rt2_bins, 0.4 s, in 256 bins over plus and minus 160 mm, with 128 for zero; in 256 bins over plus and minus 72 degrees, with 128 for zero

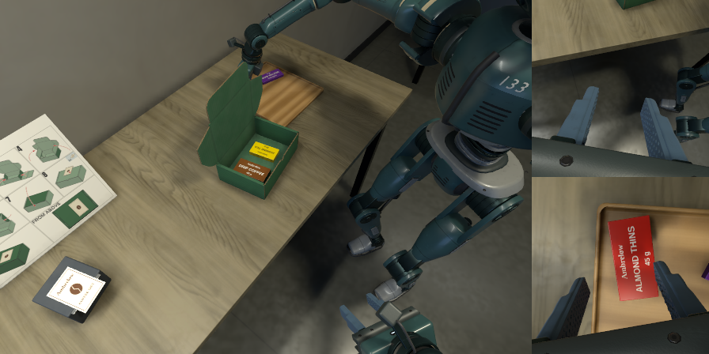R 454 -596 77, 19 -19 -96, -69 -72 0, 67. L 534 273 248, 2 -73 -68, -100 -1 -1, 45. Base. Camera 734 352 863, -20 -54 -81, -93 37 -2

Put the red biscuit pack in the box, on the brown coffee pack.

0 127 115 106 128 128 123 84 128 128 128 128 128 128 151 128 128 128
